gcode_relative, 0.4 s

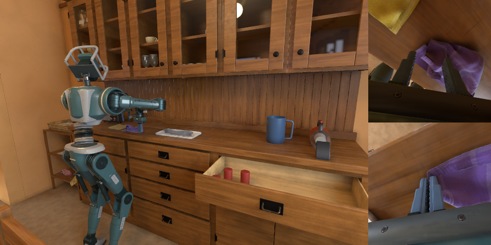R 404 -94 205, 0 -1 -100, 15 99 -1, 3. L 451 116 282, 1 -1 -100, 50 -87 1, 44. Base. Camera -830 -1259 599, 84 50 -20, 51 -86 -3

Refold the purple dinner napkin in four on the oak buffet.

T1 G91 G1 X0.0 Y-6.9 Z0.1 A0.0 B0.0 C0.0 S3.4
T2 G91 G1 X-0.6 Y-1.5 Z2.2 A-0.2 B0.1 C15.7 S44.9
